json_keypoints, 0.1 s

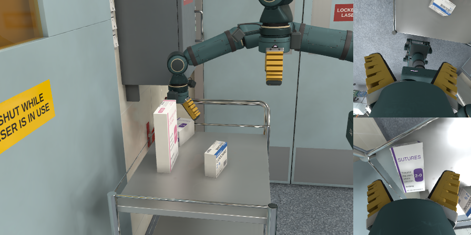R 737 -182 85, 0 0 -100, -97 26 0, 87. L 439 152 316, 0 0 -100, 0 -100 0, 87. Camera 483 1037 541, 20 -92 -34, -98 -20 -4
{"right": {"points": [736.9, -181.4, 204.8, 788.5, -195.6, 84.9, 685.1, -168.3, 84.8]}, "left": {"points": [439.1, 152.3, 436.3, 439.1, 98.8, 316.3, 439.1, 205.8, 316.3]}}

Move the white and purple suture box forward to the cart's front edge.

{"right": {"points": [738.6, -181.7, 179.7, 790.3, -195.5, 59.7, 686.6, -169.1, 59.7]}, "left": {"points": [439.2, 152.3, 436.3, 439.2, 98.8, 316.3, 439.2, 205.8, 316.3]}}
